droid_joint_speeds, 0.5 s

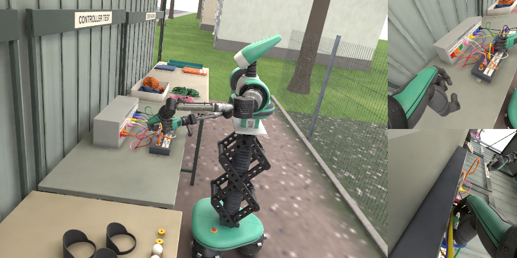R joints 11 27 -43 103 -27 -15 -23, 524 -27 889, 96 -8 -27, 11 99 10, 2, tips 17 35 106, 18 57 108, 7 46 62, -10 44 55, -22 42 50. L joints 118 78 -122 81 132 -60 -35, 488 407 1038, -16 -27 -95, -86 51 0, 12, tips 18 -28 107, 18 -66 108, 6 -44 74, -10 -40 66, -21 -39 60. Torso joints 314. Base. Camera 332 1860 1646, -1 -93 -36, -99 -4 13

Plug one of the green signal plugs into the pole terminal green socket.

[-0.03, -0.02, 0.03, -0.05, -0.03, 0.05, 0.00, 1.00, 0.001, 0.004, -0.004, 0.003, -0.004, -0.004, 0.000, 0.000, 0.000, 0.000, 0.000, 0.000, 0.000, 0.000, 0.000, 0.00, 0.00, 0.00, -0.01, 0.00, 0.00, 0.00, 0.87, 0.000, 0.000, 0.000, 0.000, 0.000, 0.000, 0.000, 0.000, 0.000, 0.000, 0.000, 0.000, 0.000, 0.000, 0.000, 0.000, 0.000, 0.000, 0.000]
